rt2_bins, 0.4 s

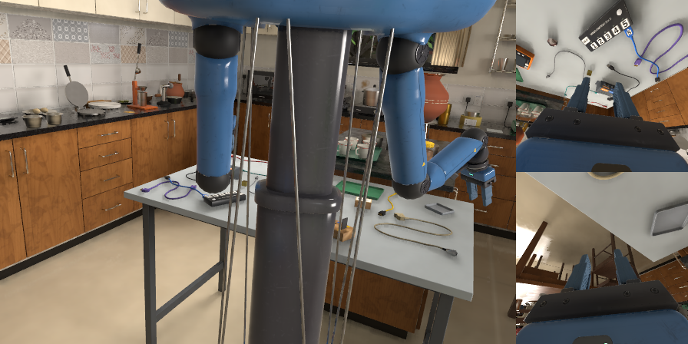R 401 -638 122, 17 -37 -91, 90 43 -1, 44. L 480 248 212, 45 -5 -89, 10 99 0, 44. Base. Camera -897 41 556, 95 5 -30, 8 -99 6

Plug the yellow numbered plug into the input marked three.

0 128 128 128 128 128 128 135 128 128 128 128 128 128 136 131 118 167
